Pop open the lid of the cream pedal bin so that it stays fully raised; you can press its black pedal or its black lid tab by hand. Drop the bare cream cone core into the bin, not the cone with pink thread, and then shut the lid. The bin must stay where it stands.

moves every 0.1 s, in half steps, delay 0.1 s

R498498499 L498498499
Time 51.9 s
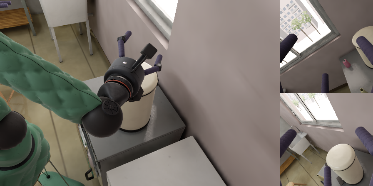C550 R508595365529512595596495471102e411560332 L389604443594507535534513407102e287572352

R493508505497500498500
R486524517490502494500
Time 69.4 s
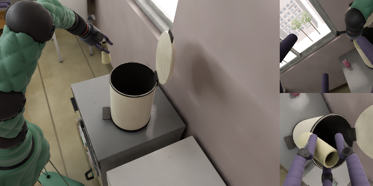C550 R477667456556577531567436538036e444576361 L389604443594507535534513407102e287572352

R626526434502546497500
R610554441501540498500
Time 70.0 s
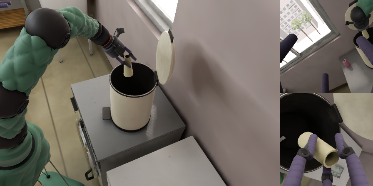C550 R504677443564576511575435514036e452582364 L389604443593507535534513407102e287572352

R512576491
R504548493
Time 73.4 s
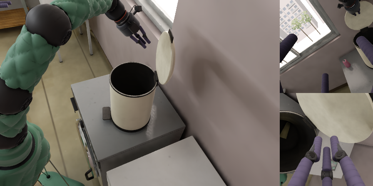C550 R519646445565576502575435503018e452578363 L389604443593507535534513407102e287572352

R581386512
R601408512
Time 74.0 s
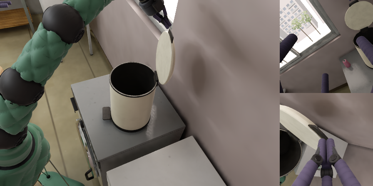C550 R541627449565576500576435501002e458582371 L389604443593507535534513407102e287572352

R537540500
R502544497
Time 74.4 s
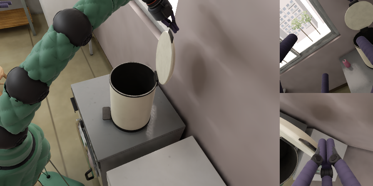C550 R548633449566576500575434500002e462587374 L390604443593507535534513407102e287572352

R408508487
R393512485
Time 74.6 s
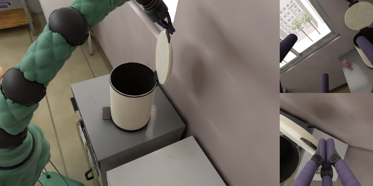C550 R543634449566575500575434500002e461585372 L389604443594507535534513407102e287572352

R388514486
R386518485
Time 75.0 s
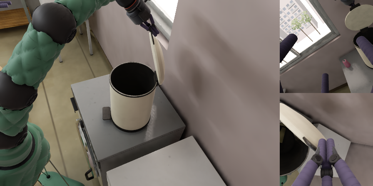C550 R525637447566575500575434500002e455579366 L389604443594507535534513407102e287572352

R409526485
R429522487
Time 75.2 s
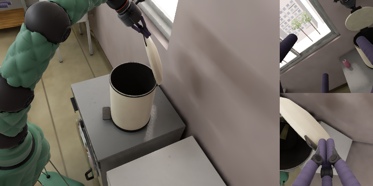C550 R517639446566575500575434500002e452577364 L389604443594507535534513407102e287572352

R454514492
R475508495
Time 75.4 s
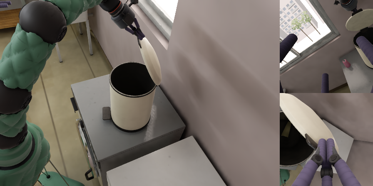C550 R512641445566575500575434500002e450576362 L389604443594507535534513407102e287572352

R490502497
hold
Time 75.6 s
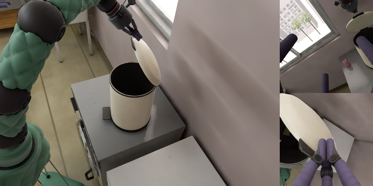C550 R510642445566575500575434500002e449576362 L389604443594507535534513407102e287572352

hold
hold
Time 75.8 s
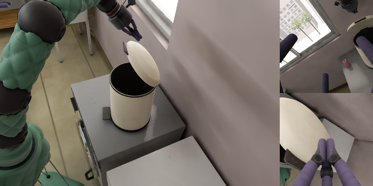C550 R510642445566575500575434500002e449576362 L389604443593507535534513407102e287572352

hold
R476492498500496500540
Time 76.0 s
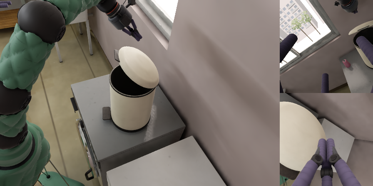C550 R510642445566575500575434500002e449576362 L389604443593507535534513407102e287572352

R451486497500492500540
R416478498501486498540
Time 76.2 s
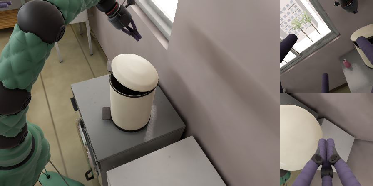C550 R508642445566575501575434501002e449576362 L389604443593507535534513407102e287572352

R393474498501482498540
R379472498501480498540
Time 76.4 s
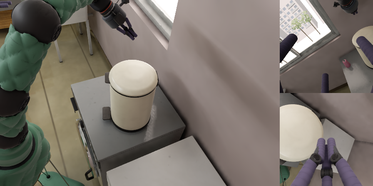C550 R502640445566575503575434504012e447574360 L389604443593507535534513407102e287572352

R382472497499480497540
R400476498498484499540
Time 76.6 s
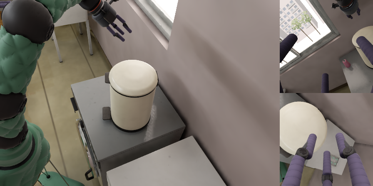C550 R492638445566575508574433508042e444573357 L389604443594507535534513407102e287572352

R421482496500488500540
R451488497500492500540
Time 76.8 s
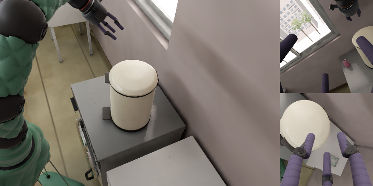C550 R484636445566574510573433511051e442571354 L389604443594507535534513407102e287572352

R474492497500496500540
R490496497500498500525
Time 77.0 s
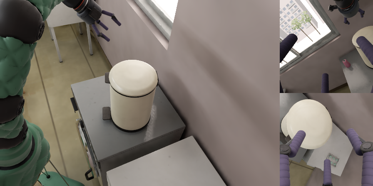C550 R480635445566574512573433513087e441570353 L389604443594507535534513407102e287572352

hold
R499498497
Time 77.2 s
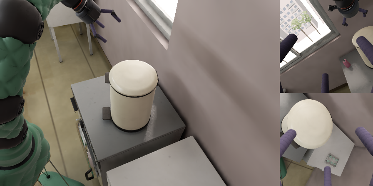C550 R480635445566574512573433513102e440570353 L389604443593507535534513407102e287572352

hold
hold
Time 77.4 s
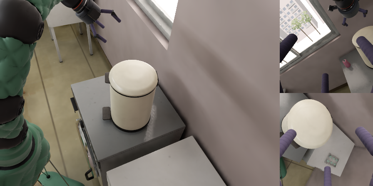C550 R480635445566574512573433513102e440570353 L389604443593507535534513407102e287572352

hold
hold
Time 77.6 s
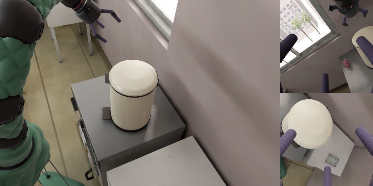C550 R480635445566574512573433513102e440570353 L389604443593507535534513407102e287572352

hold
hold
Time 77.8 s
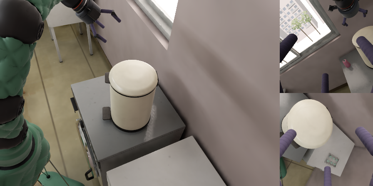C550 R480635445566574512573433513102e441570353 L389604443593507535534513407102e287572352

done
